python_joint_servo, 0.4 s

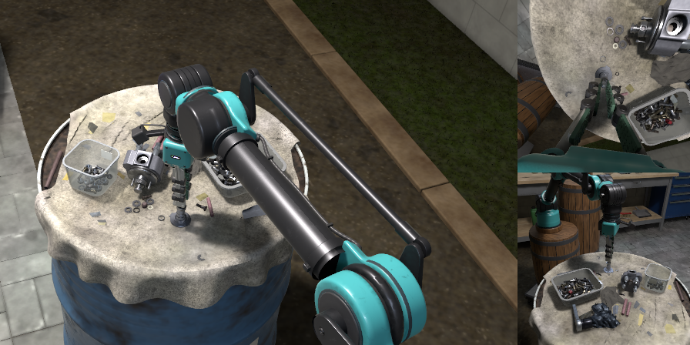R joints -53 51 91 0 90 136, 718 634 79, 0 0 -100, 99 12 0, 10. Camera -99 260 1009, 70 19 -69, 36 -93 11
arm.servo_j([-0.925, 0.888, 1.586, 0.000, 1.565, 2.379])
arm.gripper.move(0.010)

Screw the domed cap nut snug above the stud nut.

arm.servo_j([-0.925, 0.888, 1.586, 0.000, 1.566, 2.378])
arm.gripper.move(0.030)
